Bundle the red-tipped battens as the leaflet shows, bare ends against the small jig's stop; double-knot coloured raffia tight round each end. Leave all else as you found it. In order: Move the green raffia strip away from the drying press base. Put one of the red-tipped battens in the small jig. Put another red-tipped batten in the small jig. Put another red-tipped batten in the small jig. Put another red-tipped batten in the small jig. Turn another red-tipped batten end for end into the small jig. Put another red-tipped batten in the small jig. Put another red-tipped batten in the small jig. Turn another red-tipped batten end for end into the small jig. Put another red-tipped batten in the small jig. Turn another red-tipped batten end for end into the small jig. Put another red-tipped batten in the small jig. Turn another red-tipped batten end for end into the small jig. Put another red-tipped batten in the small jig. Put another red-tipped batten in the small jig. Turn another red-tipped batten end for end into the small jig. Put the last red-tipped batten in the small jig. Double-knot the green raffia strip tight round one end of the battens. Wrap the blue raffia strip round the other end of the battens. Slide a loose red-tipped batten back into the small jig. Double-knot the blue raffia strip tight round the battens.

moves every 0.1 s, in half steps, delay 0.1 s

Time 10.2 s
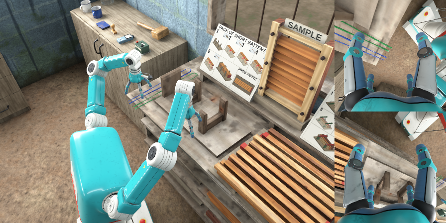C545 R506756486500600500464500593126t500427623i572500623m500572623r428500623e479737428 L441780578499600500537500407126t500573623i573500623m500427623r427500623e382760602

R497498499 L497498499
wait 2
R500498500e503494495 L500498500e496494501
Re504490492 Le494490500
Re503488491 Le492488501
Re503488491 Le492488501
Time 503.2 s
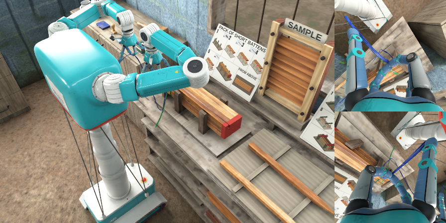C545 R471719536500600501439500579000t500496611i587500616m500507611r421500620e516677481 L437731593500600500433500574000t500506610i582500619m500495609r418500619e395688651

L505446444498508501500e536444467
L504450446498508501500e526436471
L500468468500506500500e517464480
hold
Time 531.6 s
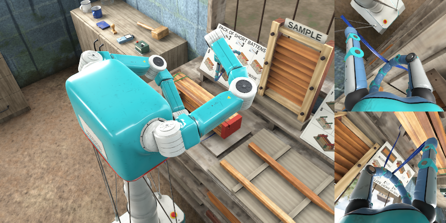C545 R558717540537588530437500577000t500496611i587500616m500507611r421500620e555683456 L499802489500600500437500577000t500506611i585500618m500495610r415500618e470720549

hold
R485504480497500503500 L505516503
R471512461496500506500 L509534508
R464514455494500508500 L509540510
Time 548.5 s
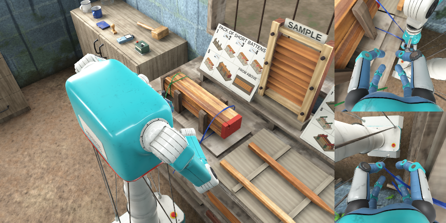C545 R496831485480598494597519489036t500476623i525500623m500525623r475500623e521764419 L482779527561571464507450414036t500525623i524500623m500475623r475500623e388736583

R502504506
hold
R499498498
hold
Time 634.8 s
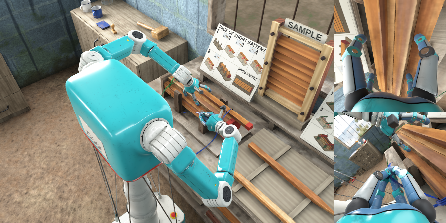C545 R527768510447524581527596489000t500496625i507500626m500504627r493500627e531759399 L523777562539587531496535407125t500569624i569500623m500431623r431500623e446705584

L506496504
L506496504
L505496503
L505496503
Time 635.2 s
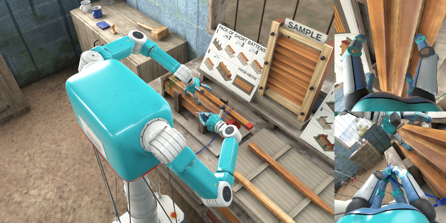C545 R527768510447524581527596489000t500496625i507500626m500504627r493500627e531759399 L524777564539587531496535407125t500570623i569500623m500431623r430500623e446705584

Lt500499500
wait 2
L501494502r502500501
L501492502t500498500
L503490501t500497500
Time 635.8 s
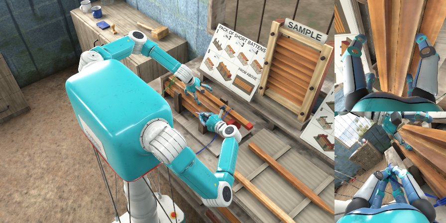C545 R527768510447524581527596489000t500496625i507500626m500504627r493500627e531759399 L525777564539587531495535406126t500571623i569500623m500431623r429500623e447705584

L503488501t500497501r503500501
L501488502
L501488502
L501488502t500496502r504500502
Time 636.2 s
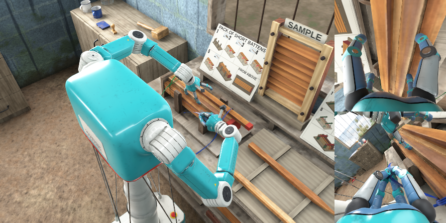C545 R527768510447524581527596489000t500496625i507500626m500504627r493500627e531759399 L525775564539587531495535406126t500570622i569500623m500431623r429500623e447705584

L501488502
Lt500496501
Lr504500501
hold
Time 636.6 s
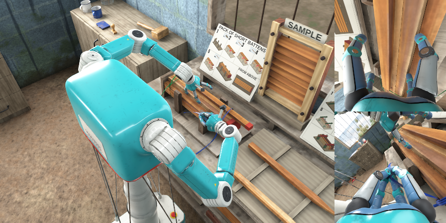C545 R527768510447524581527596489000t500496625i507500626m500504627r493500627e531759399 L525774564539587531495535407126t500570623i569500623m500431623r430500623e446704584

Lt500496501r504500501
Lr504500501
L498498501
L496500499r504500501
L497504499
L498508501
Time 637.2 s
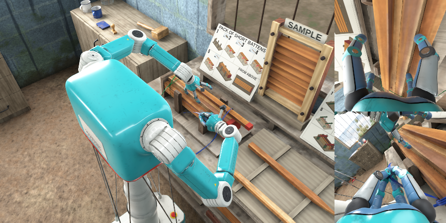C545 R527768510447524581527596489000t500496625i507500626m500504627r493500627e531759399 L524774563539587531496535407124t500568623i569500623m500431623r432500624e446704584

L501506502
L506502504r502500500
L508498506t500499501r501500500e504494499
L509498508
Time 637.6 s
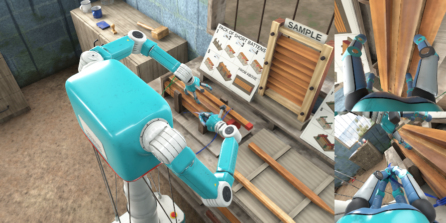C545 R527768510447524581527596489000t500496625i507500626m500504627r493500627e531759399 L524775564539587531496535406124t500568623i569500623m500431623r432500623e446705584

Lt500498501
hold
hold
L506494504t500496501
L506492504
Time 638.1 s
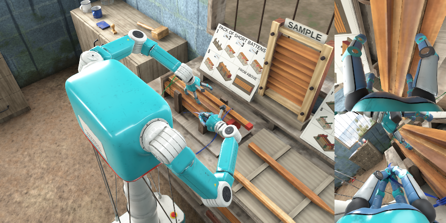C545 R527768510447524581527596489000t500496625i507500626m500504627r493500627e531759399 L525776564538587530495535406126t500570623i569500623m500431623r430500623e447704584

L506490504
L504488505
L504486505t500495501r504500502
L506488506
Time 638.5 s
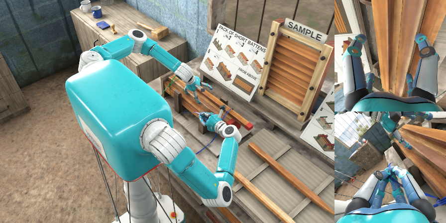C545 R527768510447524581527596489000t500496625i507500626m500504627r493500627e531759399 L525775564538587530495535406126t500570623i569500623m500431623r430500623e447704584

L506490506
Lr505500502
Lt500494502
Lr506500502
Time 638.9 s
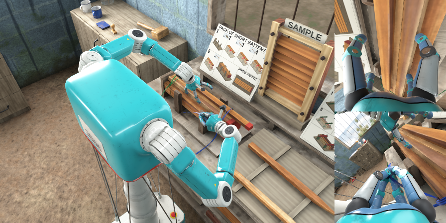C545 R527768510447524581527596489000t500496625i507500626m500504627r493500627e531759399 L525774564538587530495535406126t500570623i569500623m500431623r429500623e447703584

hold
L504492507
Lr507500502
L504490507t500494502
L504490507
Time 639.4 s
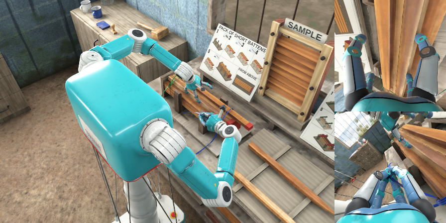C545 R527768510447524581527596489000t500496625i507500626m500504627r493500627e531759399 L525773564538587530495535406125t500570623i569500623m500431623r430500623e447703584

L506490506t500493502
L506492506
hold
Lr507500502
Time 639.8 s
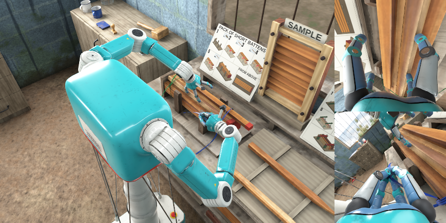C545 R527768510447524581527596489000t500496625i507500626m500504627r493500627e531759399 L525772564538587530495535406125t500570623i569500623m500431623r430500623e447702584

L504496505
hold
L504496507
L504494507
L506490506r507500502
L506490506
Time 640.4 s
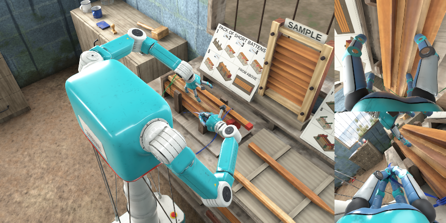C545 R527768510447524581527596489000t500496625i507500626m500504627r493500627e531759399 L525772564538587530495535406125t500569623i569500623m500431623r430500623e447702584

L504492507
L501496504r506500501
L497496499
L492500494t500496501r504500501
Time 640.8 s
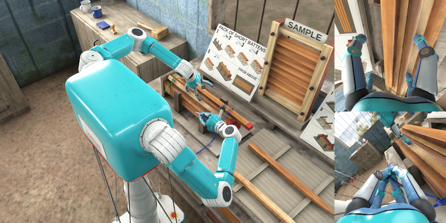C545 R527768510447524581527596489000t500496625i507500626m500504627r493500627e531759399 L526771564539587530495535406123t500567624i569500623m500431623r433500624e447702584

L489504491t500498500
L486508490t500500499r499500500
L484508488t500502499r496500499
L483510487t500503500r495500499
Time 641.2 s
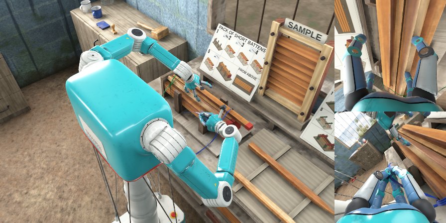C545 R527768510447524581527596489000t500496625i507500626m500504627r493500627e531759399 L524771563539587531496535406119t500564624i569500623m500431623r436500624e446702585

L486508488t500503500
L486504488t500503500e498500501
L486500488e497494503
L491496490
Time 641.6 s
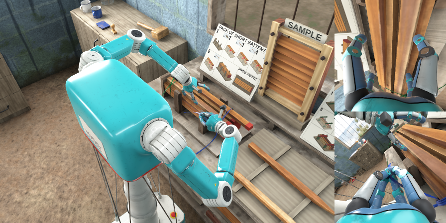C545 R527768510447524581527596489000t500496625i507500626m500504627r493500627e531759399 L520774560539587531496535407123t500568624i569500623m500431623r432500624e445704585

hold
hold
hold
hold
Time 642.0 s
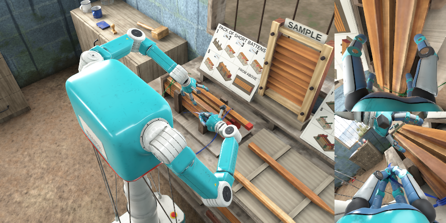C545 R527768510447524581527596489000t500496625i507500626m500504627r493500627e531759399 L519774559539587531496535407125t500569624i569500623m500431623r431500624e445703585

hold
hold
L491500492494500506500
L480502483490500514500
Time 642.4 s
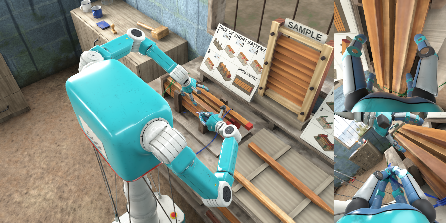C545 R527768510447524581527596489000t500496625i507500626m500504627r493500627e531759399 L519774559539587531496535407125t500569624i569500623m500431623r431500624e445703585

L477502482487500517500
L482502483485500518500
L486506488483500518500
L489510491483500520500
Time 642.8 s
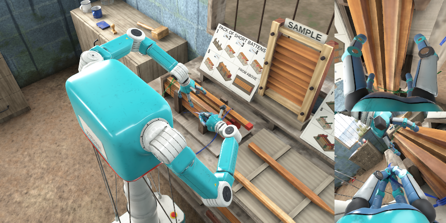C545 R527768510447524581527596489000t500496625i507500626m500504627r493500627e531759399 L516775556530592524493527404125t500569624i569500623m500431623r431500624e445703585

L491514492485500519500
L494514494485500518500
L496514495489500512500
L497514499494500508500
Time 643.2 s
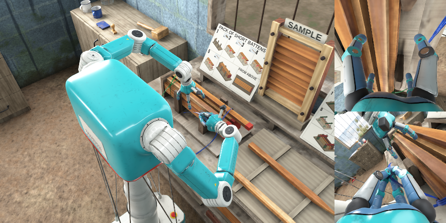C545 R527768510447524581527596489000t500496625i507500626m500504627r493500627e531759399 L513778554516598513490514402125t500569624i569500623m500431623r431500624e446704584

L497512499
L497510499
L497510499
L495512497
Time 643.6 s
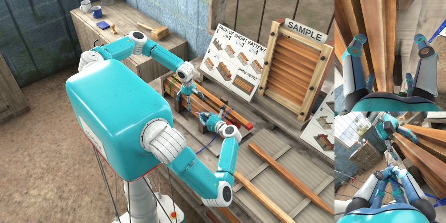C545 R527768510447524581527596489000t500496625i507500626m500504627r493500627e531759399 L513781554511599509489510401125t500569624i569500623m500431623r431500624e447706583

L494514496
L494514494
L491514492
L489512491i496500502e505502496
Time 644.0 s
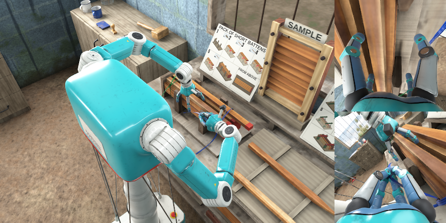C545 R527768510447524581527596489000t500496625i507500626m500504627r493500627e531759399 L512782554513599509490510401126t500569624i572500622m500430623r431500624e446707584

L488510489i494500503e505500496
L493498490i497500501e504496499
L489496491
L489496493
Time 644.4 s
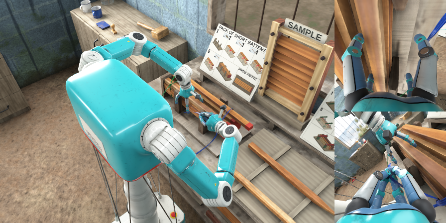C545 R527768510447524581527596489000t500496625i507500626m500504627r493500627e531759399 L510784552511599509489510401126t500569624i570500623m500430623r431500624e446707583

hold
hold
hold
L497498497i501500500
L494498496m500502501
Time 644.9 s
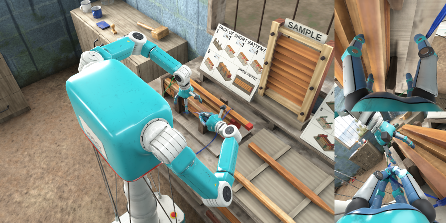C545 R527768510447524581527596489000t500496625i507500626m500504627r493500627e531759399 L509784551511599509489510401126t500569624i569500623m500430623r431500624e446707584

L494498494
hold
L494498496i499500500
hold
Lm500504501
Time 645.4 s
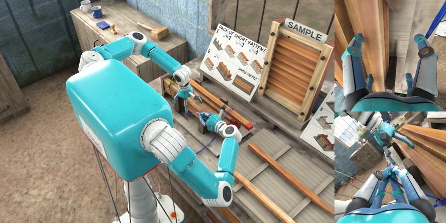C545 R527768510447524581527596489000t500496625i507500626m500504627r493500627e531759399 L509784551511599509489510401126t500569624i571500623m500429623r431500624e446707584

Li498500501
L497496497i497500501m500505501
L500492500
L505486503
L506474504m500504501
L503466503i499500500m500502501
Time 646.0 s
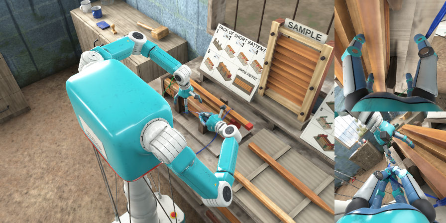C545 R527768510447524581527596489000t500496625i507500626m500504627r493500627e531759399 L509783551511599508489510401124t500569624i569500623m500432623r431500624e446706584

L503476501i501500500m500498500
hold
hold
hold
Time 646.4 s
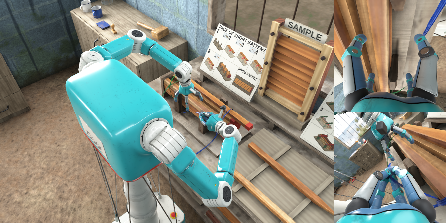C545 R527768510447524581527596489000t500496625i507500626m500504627r493500627e531759399 L510779552511599509489510401123t500569624i568500623m500433624r431500624e446704584

L504486501t500492500i492500500m500507500r507500500
L511478503t500488500i488500500m500511500r511500500
L515476501t500489499m500510499r511500499
L515478500t500493499i490500499m500510499r510500499
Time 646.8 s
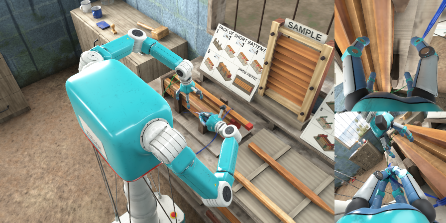C545 R527768510447524581527596489000t500496625i507500626m500504627r493500627e531759399 L512776552511599509489510401107t500560624i560500624m500440624r440500624e447703584

L519478500498500501500t500496499i489500499m500510499r511500499
L520480498t500496500i489500500m500512500r512500500
L522484497499500503500t500495500i488500500m500512500r513500500
L522486497t500493500i489500500m500511500r511500500
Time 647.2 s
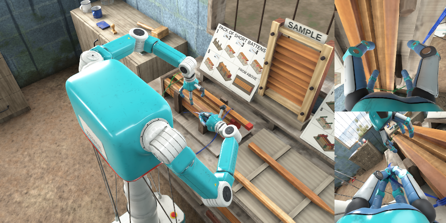C545 R527768510447524581527596489000t500496625i507500626m500504627r493500627e531759399 L516772552510599508489509401089t500554623i549500623m500452623r452500623e449701583

L524486496t500492500i495500500m500505500r505500500
L524486496498500501500t500491500i495500500m500505500r504500500
L524488496t500491500
L524490496499500503500t500499500i493500499m500507499r507500499
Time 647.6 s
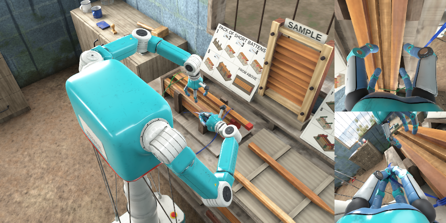C545 R527768510447524581527596489000t500496625i507500626m500504627r493500627e531759399 L522770551509599506489507401071t500544623i541500623m500460623r460500623e453701580

L523494495t500489498i480500495m500520495r520500495
L525496494t500496499i495500499m500505499r505500499
L525498494498500501500t500498500i505500501m500495501r495500501
L525498494
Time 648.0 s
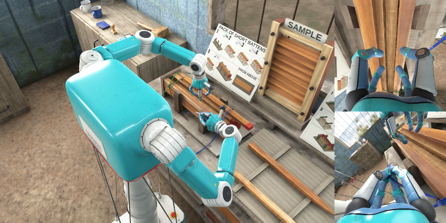C545 R527768510447524581527596489000t500496625i507500626m500504627r493500627e531759399 L527769550507600506489507401052t500536622i529500621m500471621r471500621e458701576

L525500494
L525500494501500502500
L525500494499500503500
L525500494
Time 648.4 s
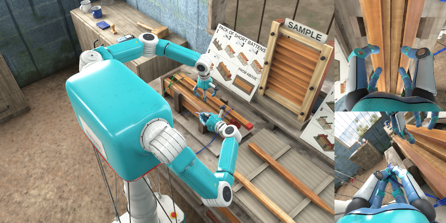C545 R527768510447524581527596489000t500496625i507500626m500504627r493500627e531759399 L533770549506600505489506401063t500538623i538500623m500462623r462500623e463702571

L525500494
L525500492500500500500
L525500492499500503500
L525500494
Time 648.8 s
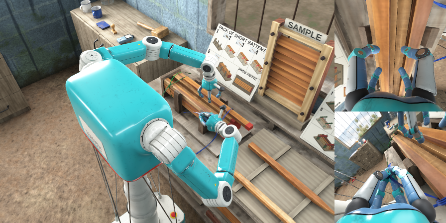C545 R527768510447524581527596489000t500496625i507500626m500504627r493500627e531759399 L539770548505600504489505401063t500538623i538500623m500462623r462500623e467703565

L522498495
L515498495
L508498498
hold
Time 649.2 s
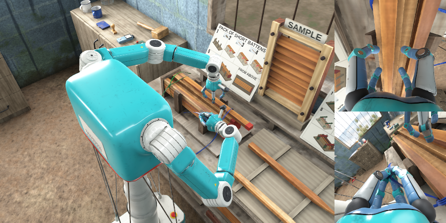C545 R527768510447524581527596489000t500496625i507500626m500504627r493500627e531759399 L543771547504600504489504401063t500538623i538500623m500462623r462500623e471703558

L499498498
hold
L499498498498500501500
hold
L500500500
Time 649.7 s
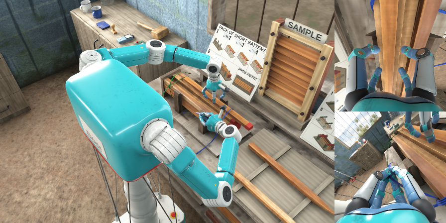C545 R527768510447524581527596489000t500496625i507500626m500504627r493500627e531759399 L544771547504600503489504401063t500538623i538500623m500462623r462500623e472703558

L503504501499500503500
L505508503497500505500
L504510501497502505500
L504512501497502503500
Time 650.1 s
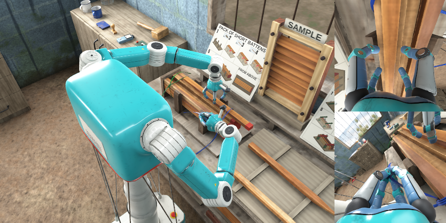C545 R527768510447524581527596489000t500496625i507500626m500504627r493500627e531759399 L545773547501600501489502401063t500538623i538500623m500462623r462500623e473704555

L502512499
L499510498
L500506500500500500500
L500504500
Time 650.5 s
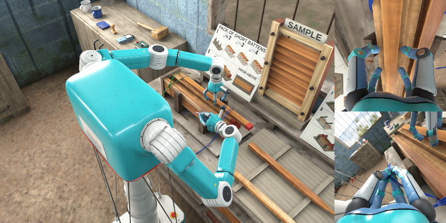C545 R527768510447524581527596489000t500496625i507500626m500504627r493500627e531759399 L545776547500600500488500401063t500538623i538500623m500462623r462500623e474706551

hold
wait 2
Lt500495500i495500500m500505500r505500500
hold
hold
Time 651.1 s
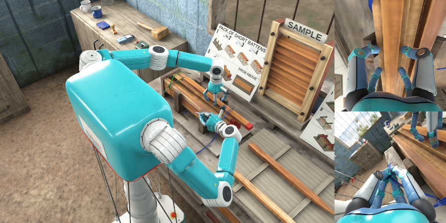C545 R527768510447524581527596489000t500496625i507500626m500504627r493500627e531759399 L545776547500600500488500401062t500538623i538500623m500462623r463500623e475707550

Lt500496500i495500500m500505500r505500500
Lt500496500i495500500m500505500r504500500
Lt500496500r504500500
Lt500501500i496500500m500505500r505500500
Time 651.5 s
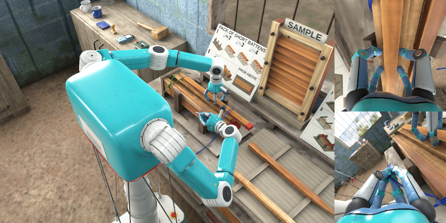C545 R527768510447524581527596489000t500496625i507500626m500504627r493500627e531759399 L545776547500600500488500401049t500532623i531500623m500469623r469500623e475707550

Li496500500m500505500
Li496500500r499500500
Li495500500m500499500r499500500
Lt500495499i493500498m500507498r508500498
Lt500484495i479500491m500522491r524500491
Lt500475489i468500481m500534481r536500481
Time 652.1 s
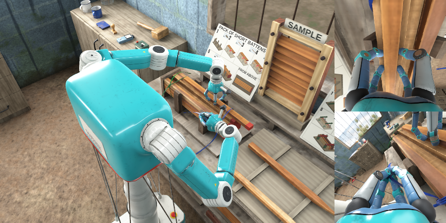C545 R527768510447524581527596489000t500496625i507500626m500504627r493500627e531759399 L545776547500600500488500401047t500532623i527500623m500472623r470500623e475707550

Lt500475488i465500478m500535478r537500478
Li467500479
Lt500477489
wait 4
L497494499
hold
